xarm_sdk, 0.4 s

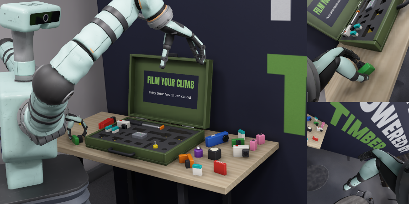R 376 -444 526, 0 0 -100, 100 0 0, 81, tips 13 -10 103, 18 89 104, 3 90 105. L 242 511 35, 0 0 -100, -99 -15 0, 50, tips 13 -8 105, 18 -71 106, 3 -69 105. Base. Camera -65 -1540 780, 30 91 -29, 94 -33 -6
right.set_servo_cartesian([375.9, -444.4, 525.8, 179.9, 0.1, 90.0])
right.set_gripper_position(850)
right.move_thumb(12.6, -10.3, 103.3)
right.move_index(17.8, 89.0, 104.3)
right.move_middle(3.4, 89.6, 105.3)
left.set_servo_cartesian([242.4, 510.5, 34.9, -180.0, -0.1, -81.1])
left.set_gripper_position(527)
left.move_thumb(13.0, -7.8, 104.8)
left.move_index(17.6, -71.3, 105.7)
left.move_middle(3.2, -69.3, 105.4)
base.move(0.0, 0.0, 0.0)

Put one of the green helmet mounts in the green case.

right.set_servo_cartesian([376.2, -444.1, 525.8, 179.9, 0.1, 90.0])
left.set_servo_cartesian([242.5, 510.9, 29.7, -180.0, -0.1, -81.1])
left.set_gripper_position(395)
left.move_thumb(13.0, -13.2, 104.8)
left.move_index(17.6, -66.1, 105.7)
left.move_middle(3.2, -61.4, 105.4)
base.move(0.0, 0.1, 0.0)
